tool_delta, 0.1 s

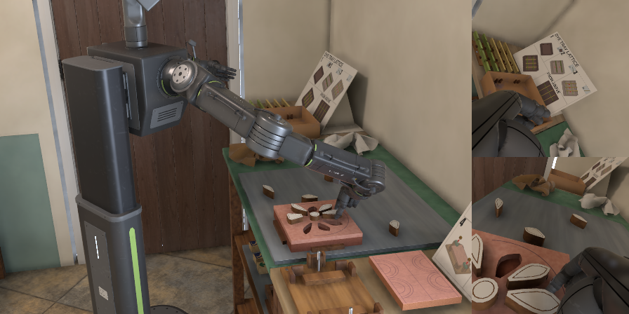R 263 750 1415, -38 92 5, 12 0 99, 14, tips 13 21 104, 13 57 105, 5 38 53, -8 36 47, -18 35 42. L -40 488 2069, 90 15 -40, -34 -33 -88, 81, tips 13 10 103, 18 -89 104, 3 -89 105, -11 -90 102, -24 -88 86. Base. Camera 811, -1 38 93, 100 3 0

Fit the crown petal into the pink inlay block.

R500500500500500500505t500497500i500504500r500499501l500499501 L500500500500500500500 B500500500
